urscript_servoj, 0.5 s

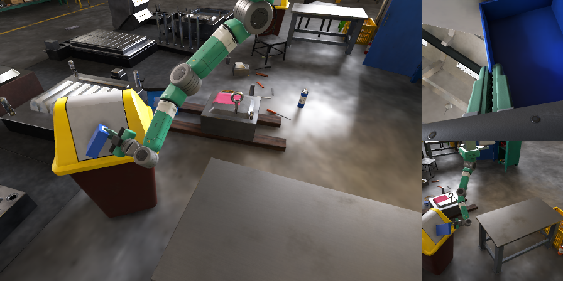R joints 142 54 -100 40 -19 -102 80, -469 -432 172, -96 24 11, -25 -70 -67, 4. Torso joints 42. Camera 175 -975 775, -24 71 -67, 94 33 1
servoj([2.4846, 0.9461, -1.7457, 0.7048, -0.3268, -1.7878, 1.3927])
rq_move(247)
set_torso([0.042])

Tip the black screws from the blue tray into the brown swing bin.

servoj([2.4708, 1.0056, -1.9358, 0.8635, -0.3789, -1.7951, 1.1532])
rq_move(252)
